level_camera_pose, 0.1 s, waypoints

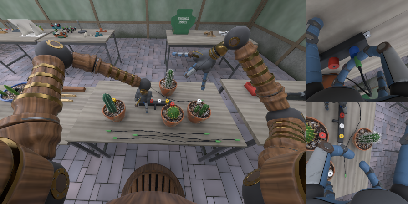R 220 390 563, -40 83 38, 62 -6 78, 25, tips 0 -22 163, 144 0 159, 0 22 163, -144 0 159. L -86 688 590, -11 93 36, -95 1 -31, 6, tips 0 12 159, 115 0 177, 0 -14 159, -116 0 177. Base. Camera 747, 0 77 63, 100 0 0
R555597391460583538562494578025t500500500i500500500m500500500r500500500 L479672397489593536405501469006t500500500i500500500m500500500r500500500 B500500500

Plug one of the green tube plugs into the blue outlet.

R555598391460583538562494578026i503500498m500501500r497500498 L479673398489593535405500469000t500479483m500532471
